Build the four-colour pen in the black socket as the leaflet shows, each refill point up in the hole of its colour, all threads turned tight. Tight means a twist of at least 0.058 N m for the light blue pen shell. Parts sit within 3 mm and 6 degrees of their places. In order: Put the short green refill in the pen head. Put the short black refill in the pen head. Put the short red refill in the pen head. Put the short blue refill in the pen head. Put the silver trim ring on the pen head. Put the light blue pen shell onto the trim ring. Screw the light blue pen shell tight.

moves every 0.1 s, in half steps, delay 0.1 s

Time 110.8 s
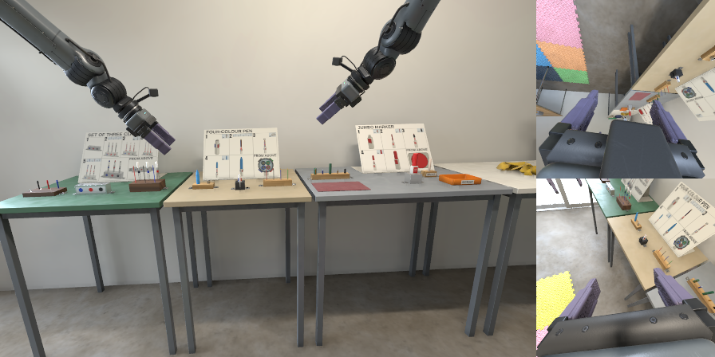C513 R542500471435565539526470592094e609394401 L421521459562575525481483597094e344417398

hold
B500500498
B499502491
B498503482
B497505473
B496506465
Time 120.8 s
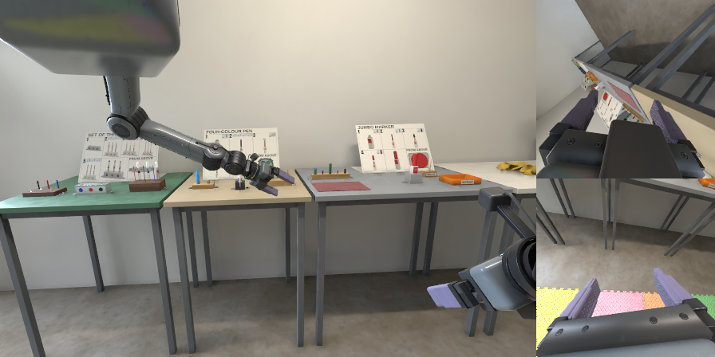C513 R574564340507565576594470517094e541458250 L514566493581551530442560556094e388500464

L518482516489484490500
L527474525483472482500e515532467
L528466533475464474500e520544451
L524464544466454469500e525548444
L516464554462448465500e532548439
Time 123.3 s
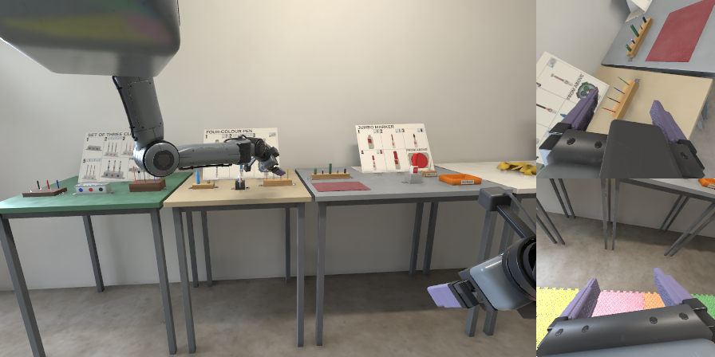C513 R574564340507565576594470517094e541458250 L508551537542545579541568439094e426524426

L496528520451444446500e608478481
L510536498452452449500e595472483
L519538485459462459500e577472485
L521530479470474472500e556478488
L513516485482486484500
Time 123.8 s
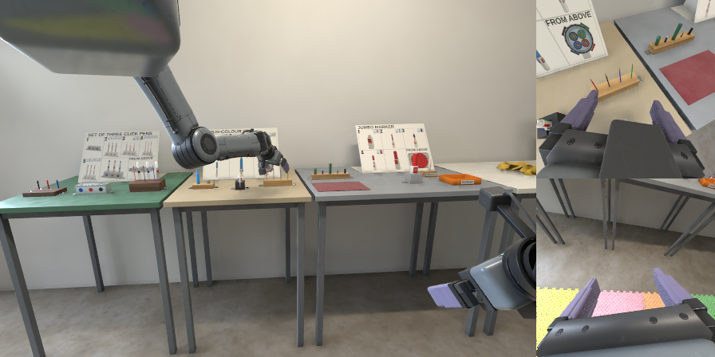C513 R574564340507565576594470517094e541458250 L508557543530561573587514452094e453518422

L506506493493494494500
hold
hold
hold
L503504512500500500460
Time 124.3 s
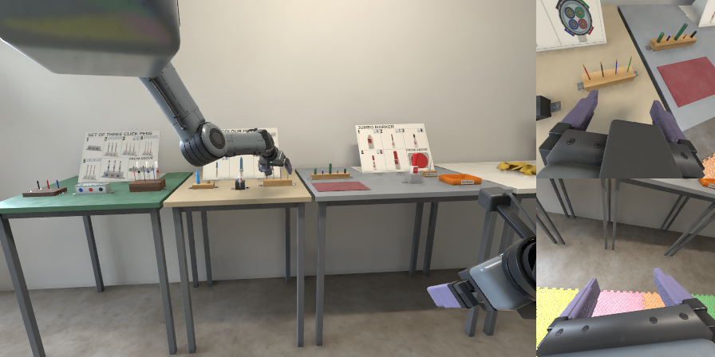C513 R574564340507565576594470517094e541458250 L511560540530566569592500460094e457516421

L509506524500500500460
L512506530500500500460
L513506529
L513508527502500499460
L513508527502500499460
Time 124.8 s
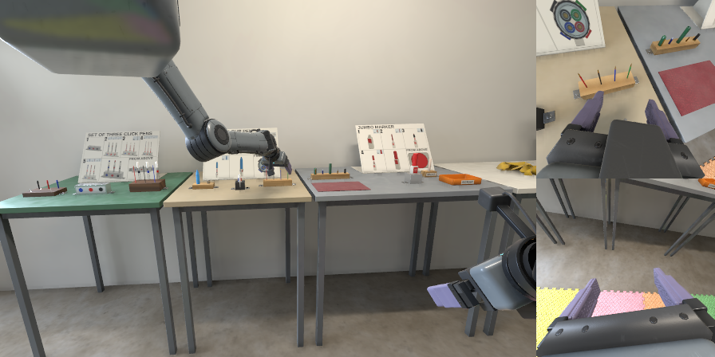C513 R574564340507565576594470517094e541458250 L513562547530566569592500460069e459514427

L513508529500500500460
L513506529500500500465
L512508530
L512512530
L517516536
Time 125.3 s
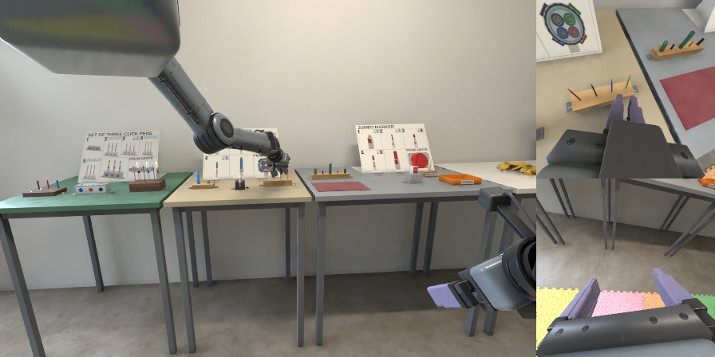C513 R574564340507565576594470517094e541458250 L517565555530565570592500460012e461510437

L518520540
L517514536
L510506526
L505502511
hold
